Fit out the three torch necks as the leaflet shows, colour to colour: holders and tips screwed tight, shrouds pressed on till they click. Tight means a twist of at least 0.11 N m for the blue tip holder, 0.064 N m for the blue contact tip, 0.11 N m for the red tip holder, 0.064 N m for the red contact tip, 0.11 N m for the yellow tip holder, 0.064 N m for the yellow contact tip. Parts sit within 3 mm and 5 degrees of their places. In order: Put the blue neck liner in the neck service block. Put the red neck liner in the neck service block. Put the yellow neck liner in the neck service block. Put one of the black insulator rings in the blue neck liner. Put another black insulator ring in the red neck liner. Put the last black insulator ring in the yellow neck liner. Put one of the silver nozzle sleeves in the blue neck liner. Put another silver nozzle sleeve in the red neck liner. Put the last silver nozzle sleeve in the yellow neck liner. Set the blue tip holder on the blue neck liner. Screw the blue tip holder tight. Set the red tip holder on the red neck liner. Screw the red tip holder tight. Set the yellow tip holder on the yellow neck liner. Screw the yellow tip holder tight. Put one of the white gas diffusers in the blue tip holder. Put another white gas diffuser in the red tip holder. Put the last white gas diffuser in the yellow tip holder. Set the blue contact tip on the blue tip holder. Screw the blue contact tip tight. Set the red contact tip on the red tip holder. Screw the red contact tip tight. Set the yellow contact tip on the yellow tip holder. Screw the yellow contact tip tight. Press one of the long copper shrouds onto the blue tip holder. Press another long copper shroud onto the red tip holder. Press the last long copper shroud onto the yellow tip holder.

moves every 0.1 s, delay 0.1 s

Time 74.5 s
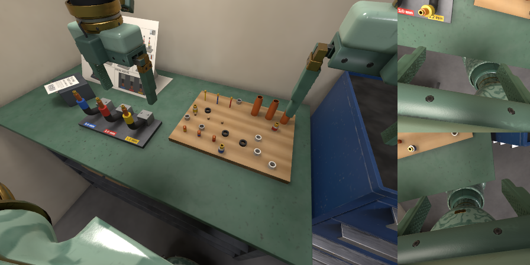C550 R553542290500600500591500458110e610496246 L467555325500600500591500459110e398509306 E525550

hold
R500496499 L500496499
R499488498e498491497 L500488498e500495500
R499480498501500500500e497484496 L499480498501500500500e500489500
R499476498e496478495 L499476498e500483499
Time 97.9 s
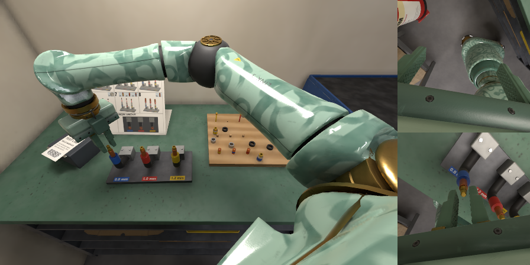C544 R439589328500600500558500582018e511531333 L402558239500600500576500565110e390515169 E460544

R524488514
R536497522500502500500
R543505526500504500500
R547509528500505500500
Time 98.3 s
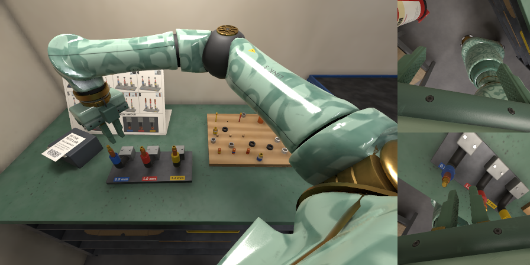C544 R448584333500600500559500581018e520528338 L402558239500600500576500565110e390515169 E460544

R547510528499506500503
R547510528499506499500
R548510529500506499500
R548509529500507499500
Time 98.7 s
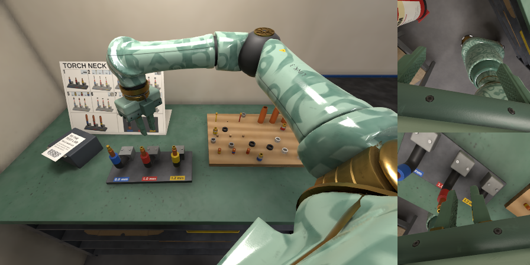C544 R467588345499600500565501576021e540531344 L402558239500600500576500565110e389515169 E460544

R547509527500507499500
R546509527500506499500
R546510528500506500500
R547510528500507500500
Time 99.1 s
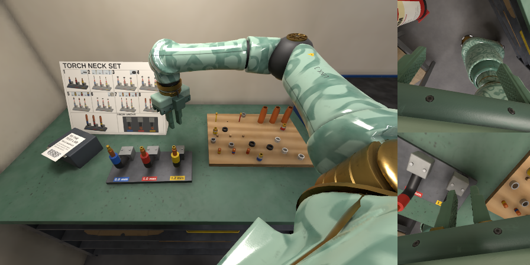C544 R484591356500600500571500570021e558534346 L402558239500600500576500565110e389515169 E460544

R548509529500507500500
R547509528500507499500
R546509528500506499500
R546509528500506499500
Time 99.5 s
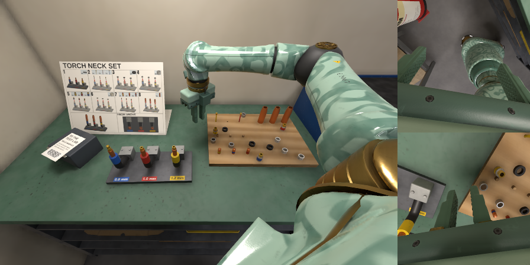C544 R506596370500600500578500562021e574537343 L402558239500600500576500565110e389515169 E460544

R546509528500507500500
R547509528501507500500
R547509528501506500500
R546509528500505499500
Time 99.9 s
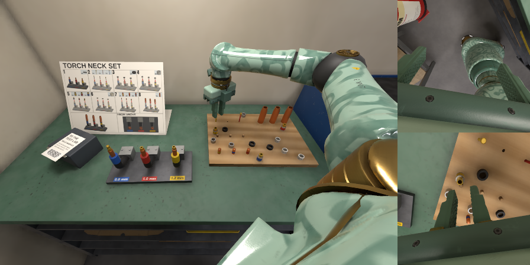C544 R525600382499600500584501554021e584540340 L402558239500600500576500565110e389515169 E460544

R545509527500504499500
R541509525
R536509521
R526508515
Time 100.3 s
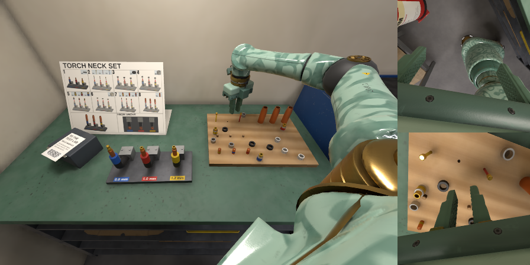C544 R544604393500600500587500550021e589542337 L402558239500600500576500565110e389515169 E460544

R516507510
R507503505
hold
hold
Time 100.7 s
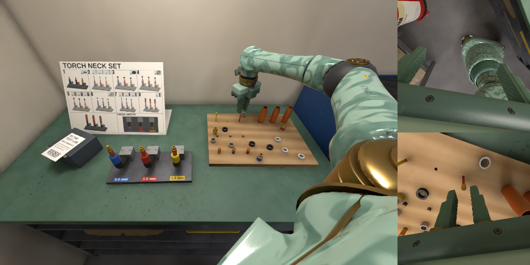C544 R551607398500600500587500550021e589543337 L402558239500600500576500565110e389515169 E460544

R500500499
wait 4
R500502500
R500504501
R500508501
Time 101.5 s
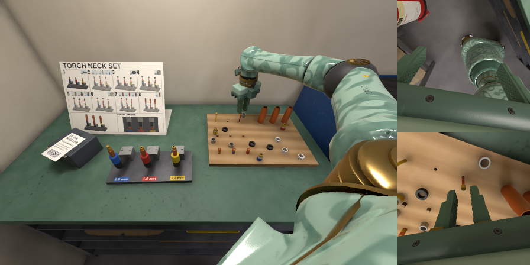C544 R551607398500600500587500550021e589543337 L402558239500600500576500565110e389515169 E460544

R500510500
R500509500
R500506500
hold
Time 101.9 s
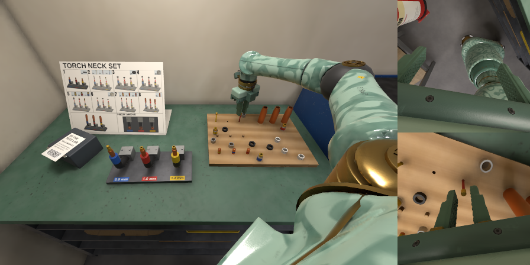C544 R551611399500600500587500550021e588544337 L402558239500600500576500565110e389515169 E460544

hold
hold
R500499500500500500479
hold
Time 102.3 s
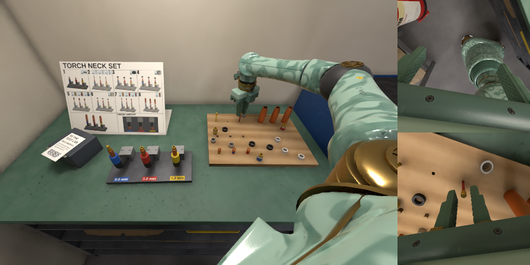C544 R551612399500600500587500550021e588544338 L402558239500600500576500565110e389515169 E460544

hold
hold
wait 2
R500494499
R500487499
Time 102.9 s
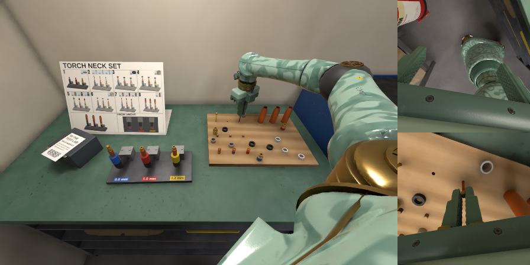C544 R551612399500600500587500550007e588544338 L402558239500600500576500565110e389515169 E460544

R499478499e503489498
R497474497e503489498
R485472488500498500500
R472475477500497500500
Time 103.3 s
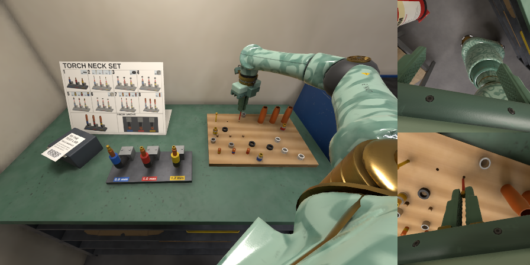C544 R550604398500600501587500550007e589541337 L402558239500600500576500565110e389515169 E460544

R462479471500495500500
R458484468499493500500
R456486466499492500500
R456486465499493501500
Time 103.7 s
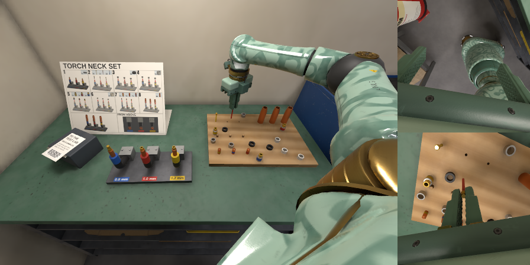C544 R537596388500600501583499556007e589539337 L402558239500600500576500565110e389515169 E460544

R456485465499493501500
R455485465499492500500e479489509
R456485466500492500500
R456485466500493500500
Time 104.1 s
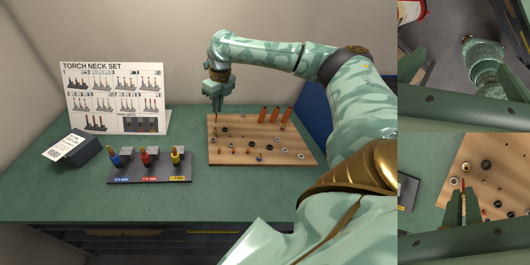C544 R518590373500600500577500564007e583536340 L402558239500600500576500565110e389515169 E460544

R457486466499493501500
R456486466499493501500
R456485466500493501500
R456485466500492500500
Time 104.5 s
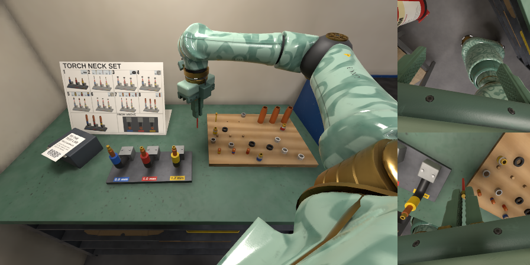C544 R500584359500600500570500572007e571532343 L402558239500600500576500565110e389515169 E460544

R457485466499492500500
R457485467499493500500
R457486467500494501500
R458486467500495501500
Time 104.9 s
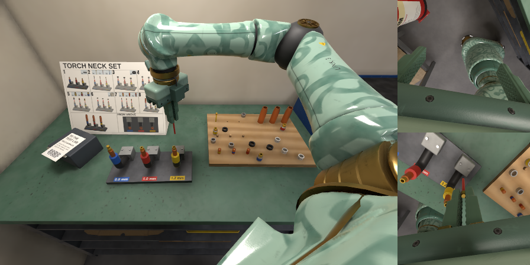C544 R485578346501600500562500578007e555526345 L402558239500600500576500565110e389515169 E460544

R461487469500497501500
R466490473
R475496481
R485501488
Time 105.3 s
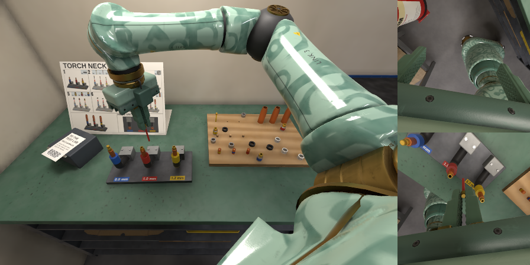C544 R466573332500600500558500582007e538521342 L402558239500600500576500565110e390515169 E460544

R493503494
hold
hold
R501499500
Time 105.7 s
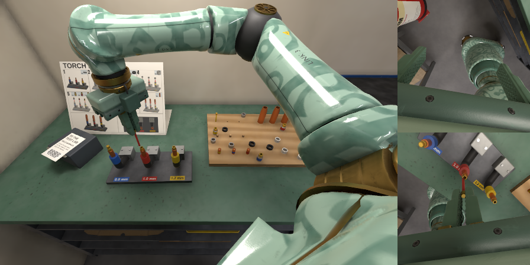C544 R462573328500600500558500582007e533521341 L402558239500600500576500565110e389515169 E460544

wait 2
R501501500
R502503501
R503504501
R502504500
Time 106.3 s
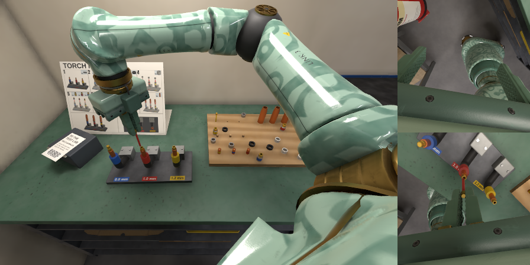C544 R462574329500600500558500582007e534521341 L402558239500600500576500565110e389515169 E460544

hold
R500501499
R501501500
R501501500
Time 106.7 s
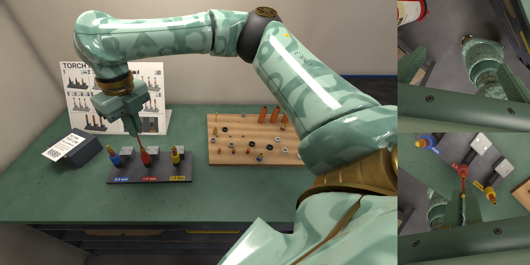C544 R462575329500600500558500582007e534522342 L402558239500600500576500565110e389515169 E460544

hold
R500500499
hold
hold
R501500500
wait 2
R500502500
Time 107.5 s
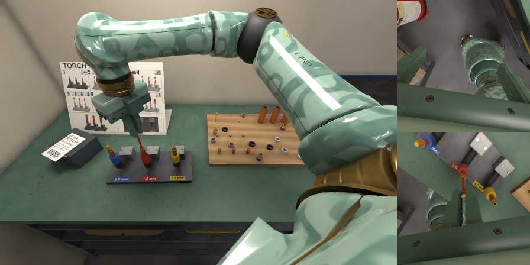C544 R462576329500600500558500582007e534522342 L402558239500600500576500565110e389515169 E460544

R500505500
R500509500
R501512499
R501514499
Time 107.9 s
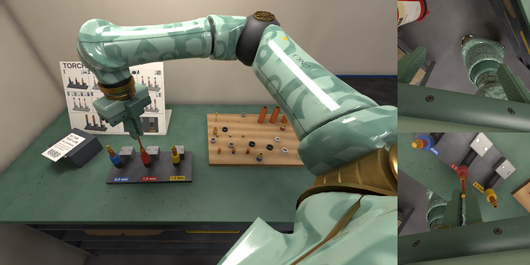C544 R462578329500600500558500582007e534523342 L402558239500600500576500565110e389515169 E460544

R501516500
R500517500
R500516500
R501512499
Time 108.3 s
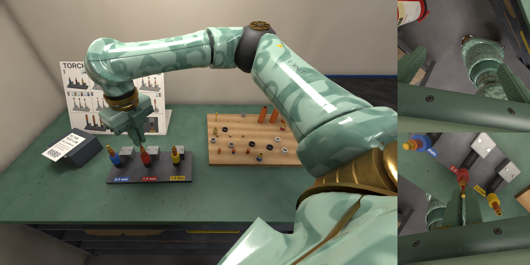C544 R462585329500600500558500582007e534527343 L402558239500600500576500565110e389515169 E460544

R501508499
R501506499
R501505500
hold
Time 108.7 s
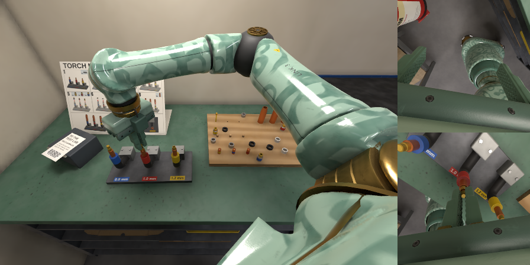C544 R462589329499600500558500582007e534530343 L402558239500600500576500565110e389515169 E460544

hold
hold
R501500499500500500511
hold
hold
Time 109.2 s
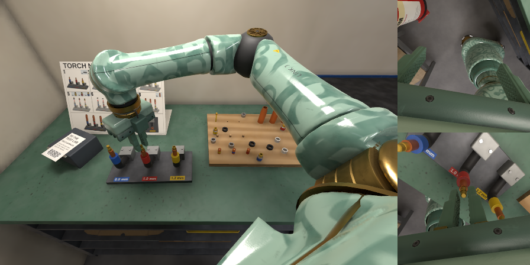C544 R462589329500600500558500582014e534530343 L402558239500600500576500565110e390515169 E460544

R500499500
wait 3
R501493500
R502487502
R509485509
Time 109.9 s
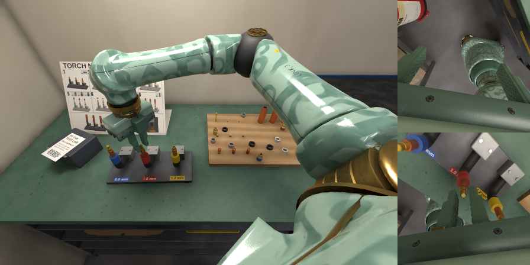C544 R462588329500600500558500582018e534530343 L402558239500600500576500565110e389515169 E460544

R517488518
R527497529500503500500
R532507536500507499503
R535513538500509499500
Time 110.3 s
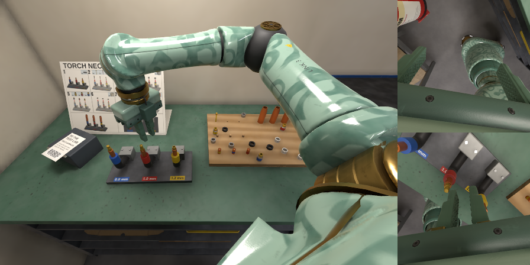C544 R469584336499600500559500581018e541528344 L402558239500600500576500565110e389515169 E460544

R535513538500509500500
R535513538500509500500
R535513538500509500500
R535513538501509499500
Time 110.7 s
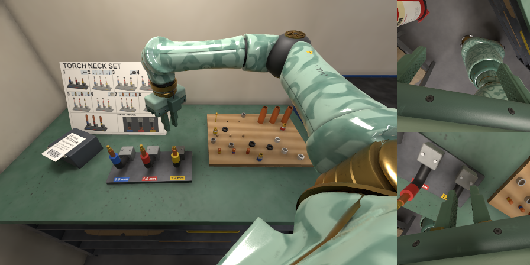C544 R483590352499600499569501573021e556532346 L402558239500600500576500565110e389515169 E460544

R535514538501508499500
R535513538501508500500
R535513538500509500500
R535513539500509500500
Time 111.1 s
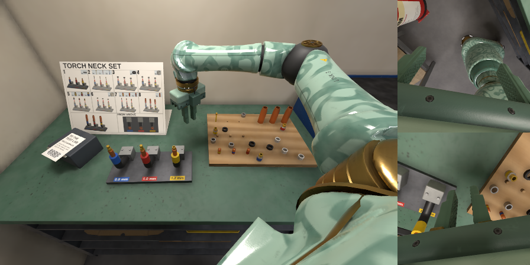C544 R497596369500600500577500564021e566537345 L402558239500600500576500565110e389515169 E460544

R535513539501509499500
R535513538501508499500
R534513537501507500500
R531512534
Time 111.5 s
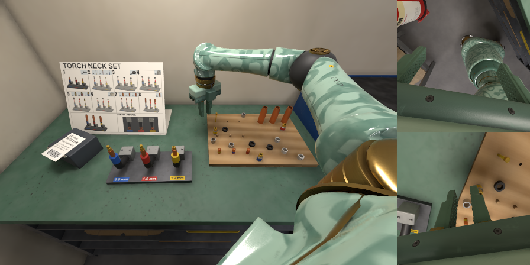C544 R512601385500600500585500553021e571540344 L402558239500600500576500565110e389515169 E460544

R525511529
R517510520500500500500
R510507512
R505504505
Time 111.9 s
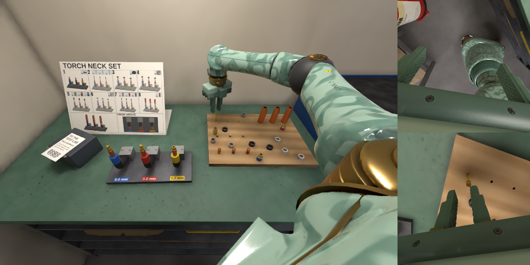C544 R523606397500600500587500550021e571543344 L402558239500600500576500565110e389515169 E460544

hold
hold
hold
hold
hold
